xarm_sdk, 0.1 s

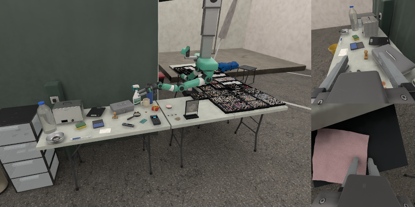R 75 -613 671, -37 5 -93, 14 99 0, 25. L 739 357 1022, 92 20 -34, 21 -98 0, 80. Base. Camera 504 2112 1814, 3 -89 -46, -100 -3 0
right.set_servo_cartesian([74.8, -612.8, 670.7, 180.0, -22.1, 172.0])
right.set_gripper_position(261)
left.set_servo_cartesian([738.6, 356.6, 1022.5, -179.8, -69.9, 11.8])
left.set_gripper_position(850)
base.move(0.0, 0.0, 0.0)

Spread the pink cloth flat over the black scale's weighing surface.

right.set_servo_cartesian([74.9, -612.8, 669.5, 180.0, -22.1, 172.0])
left.set_servo_cartesian([738.6, 356.6, 1022.7, -179.8, -69.9, 11.8])
